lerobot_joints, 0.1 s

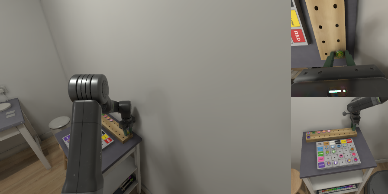R joints 46 49 76 0 55 -47, 399 -450 43, 0 0 -100, 1 -100 0, 35. Torso joints 397. Camera -108 -70 685, 58 -65 -49, -75 -67 0
{"j1.pos": 46.3, "j2.pos": 49.2, "j3.pos": 76.1, "j4.pos": -0.1, "j5.pos": 54.7, "j6.pos": -47.0, "grip.pos": 32, "t1.pos": 397.0}

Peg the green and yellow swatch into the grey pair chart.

{"j1.pos": 46.3, "j2.pos": 49.2, "j3.pos": 76.1, "j4.pos": -0.1, "j5.pos": 54.7, "j6.pos": -47.0, "grip.pos": 0, "t1.pos": 397.0}
